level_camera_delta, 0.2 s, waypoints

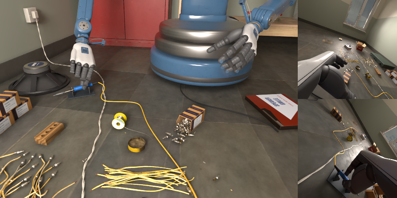R -319 427 967, -25 96 -14, 42 -2 -91, 3, tips 19 48 176, 23 81 178, 9 63 90, -14 61 80, -31 60 73. L 273 238 836, -82 57 -3, -4 0 100, 136, tips 21 15 175, 30 -148 177, 6 -149 178, -18 -150 173, -40 -147 146. Camera 480, 0 46 89, 100 -1 0

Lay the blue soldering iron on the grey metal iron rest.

R500504500500500500497t500506499i501492497m500500500r500500499l501499500 L500500500500500500500
